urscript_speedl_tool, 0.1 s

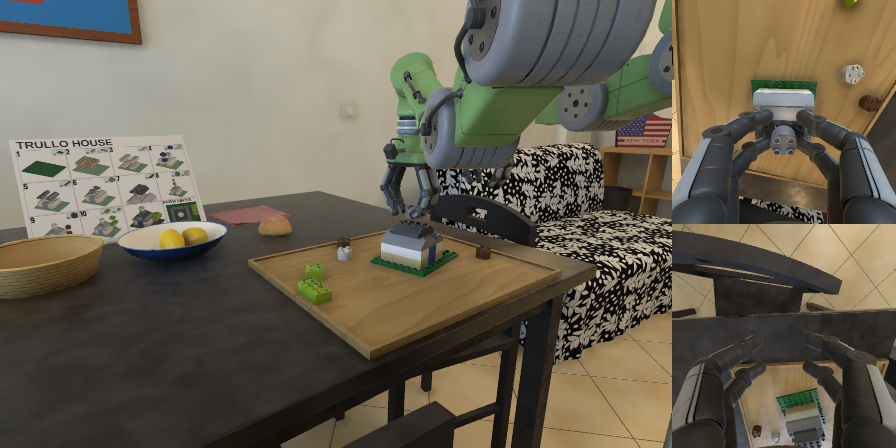R 387 151 999, 0 100 0, 54 0 -84, 45, tips 18 -31 147, 18 30 147, -18 30 147, -18 -30 146. L 149 176 774, 0 100 0, -75 0 66, 25, tips 19 21 146, 18 -20 147, -18 -22 147, -18 22 147. Base. Camera 303, 0 26 97, 100 1 0

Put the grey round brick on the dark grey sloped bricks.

speedl(in_tool([0.000, 0.000, 0.000, 0.00, 0.00, 0.00]), a=5) # right
rq_move(164) # right
set_thumb([0.000, 0.000, 0.000]) # right
set_index([0.000, 0.000, 0.000]) # right
set_middle([0.000, 0.000, 0.000]) # right
set_ring([0.000, 0.000, 0.000]) # right
speedl(in_tool([0.001, 0.003, 0.016, 0.00, 0.00, 0.00]), a=5) # left
rq_move(204) # left
set_thumb([0.000, 0.000, 0.000]) # left
set_index([0.000, 0.000, 0.000]) # left
set_middle([0.000, 0.000, 0.000]) # left
set_ring([0.000, 0.000, 0.000]) # left
set_base([0.000, 0.000, 0.00])
